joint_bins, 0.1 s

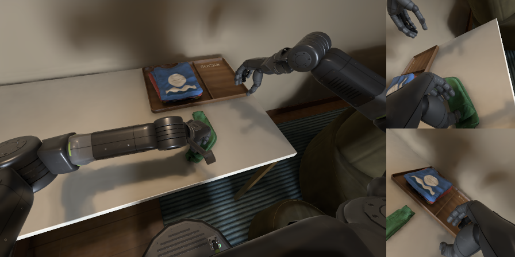R joints 51 73 -38 110 73 -60 21, 503 -318 954, 8 9 -99, 97 21 10, 43, tips 15 18 124, 21 76 125, 4 76 125, -13 76 122, -28 79 109. L joints 74 10 -90 106 41 -64 46, 385 -122 825, 4 -6 -100, -57 82 -7, 30, tips 15 -24 124, 21 -69 125, 4 -70 125, -12 -70 122, -27 -72 109. Torso joints 242. Base. Head -17 49. Camera 109 14 1326, 56 -22 -80, -30 -95 5

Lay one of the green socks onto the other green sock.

128 128 128 128 128 128 128 114 128 128 128 128 128 128 128 128 128 128 128 128 128 128 128 128 128 128 128 128 128 128 81 128 128 128 128 128 128 128 128 128 128 128 128 128 128 128 128 128 128 128 128 128
